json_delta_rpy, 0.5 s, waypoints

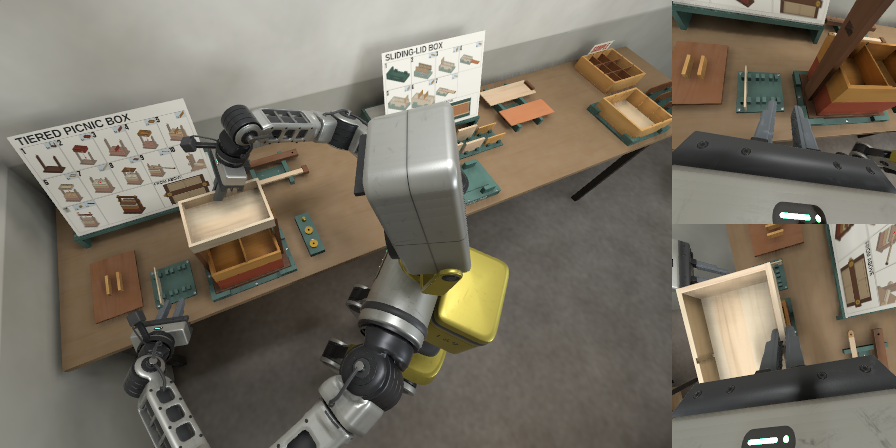R 531 10 305, 30 34 -89, 76 -65 0, 7. L 538 260 127, 47 -67 -57, -82 -58 0, 22. Base. Camera 122 300 958, 16 -46 -87, -90 -43 6

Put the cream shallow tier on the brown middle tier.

{"right": {"position": {"x": 1.0, "y": 1.4, "z": -86.0}, "rotation": {"roll": 0.5, "pitch": 0.0, "yaw": 0.1}, "grip": 0.00}, "left": {"position": {"x": -0.2, "y": 0.0, "z": 0.0}}, "base": {"forward": 0.0, "left": -0.1, "turn_left": 0.0}}
